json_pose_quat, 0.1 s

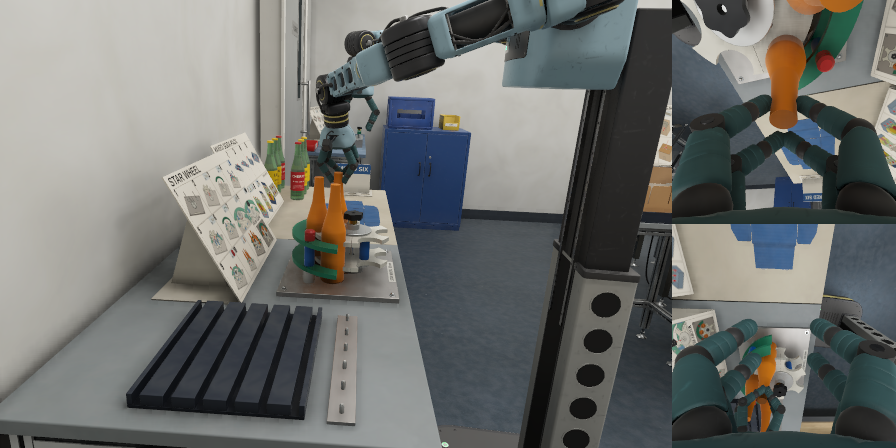R 463 -309 317, -2 -3 -100, -99 -14 2, 45, tips 19 -31 131, 19 31 131, -19 31 131, -19 -31 131. L 482 -111 208, -7 -26 -96, 99 -17 -3, 17, tips 18 17 130, 19 -17 131, -19 -5 126, -19 5 126. Base. Camera 330 1049 426, 13 -95 -29, -99 -15 4
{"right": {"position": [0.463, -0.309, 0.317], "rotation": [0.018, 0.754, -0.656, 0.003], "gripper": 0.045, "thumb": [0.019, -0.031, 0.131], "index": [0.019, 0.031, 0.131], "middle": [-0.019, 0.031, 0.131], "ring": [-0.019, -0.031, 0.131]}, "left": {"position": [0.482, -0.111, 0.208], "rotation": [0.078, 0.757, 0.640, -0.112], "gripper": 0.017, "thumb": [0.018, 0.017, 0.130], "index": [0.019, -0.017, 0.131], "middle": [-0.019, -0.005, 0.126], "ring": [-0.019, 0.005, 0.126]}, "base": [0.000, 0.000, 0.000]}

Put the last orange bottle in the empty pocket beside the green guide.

{"right": {"position": [0.463, -0.309, 0.316], "rotation": [0.019, 0.754, -0.656, 0.003], "gripper": 0.046, "ring": [-0.019, -0.032, 0.131]}, "left": {"position": [0.482, -0.110, 0.205], "rotation": [0.077, 0.757, 0.640, -0.111], "gripper": 0.014, "index": [0.019, -0.018, 0.131], "middle": [-0.019, -0.006, 0.126], "ring": [-0.019, 0.006, 0.126]}}
